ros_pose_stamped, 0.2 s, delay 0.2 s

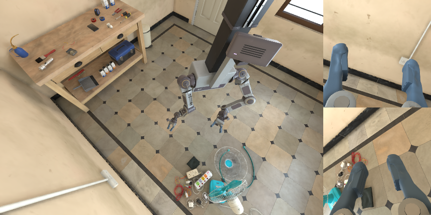R 250 -346 539, 64 -55 -54, -77 -51 -39, 26. L 387 19 823, 71 -69 15, -70 -71 9, 72. Base. Camera 580 -492 1884, -41 7 -91, 17 98 0
right_pose: {position: {x: 0.2502, y: -0.3462, z: 0.5389}, orientation: {x: 0.726, y: -0.493, z: 0.476, w: 0.053}}
right_gripper: {position: 0.0261}
left_pose: {position: {x: 0.3871, y: 0.0189, z: 0.8234}, orientation: {x: 0.613, y: -0.217, z: 0.691, w: 0.315}}
left_gripper: {position: 0.0718}
base: {forward: 0.0000, left: 0.0000, turn_left: 0.000}

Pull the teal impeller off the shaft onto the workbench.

right_pose: {position: {x: 0.2512, y: -0.3454, z: 0.5389}, orientation: {x: 0.726, y: -0.493, z: 0.476, w: 0.053}}
left_pose: {position: {x: 0.3880, y: 0.0195, z: 0.8237}, orientation: {x: 0.613, y: -0.217, z: 0.691, w: 0.315}}
base: {forward: 0.0871, left: 0.0707, turn_left: 0.000}
